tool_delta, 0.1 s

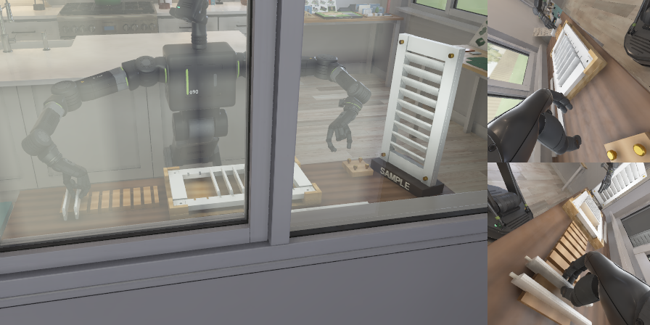R -562 825 1395, 4 98 -20, 98 0 22, 6, tips 15 35 124, 24 56 125, 6 56 125, -10 40 66, -22 39 59. L 383 746 1639, 16 91 -39, 92 0 39, 53, tips 15 -13 124, 24 -81 126, 6 -81 125, -10 -40 66, -22 -39 59. Base. Camera 1653, 1 45 89, 100 -1 0

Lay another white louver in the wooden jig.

R499500499500500500494t502519493i498491497m499493497r500500497l501500498 L500500500500500500501t500500500i500500500m500500500r500501499l501500500 B500500500
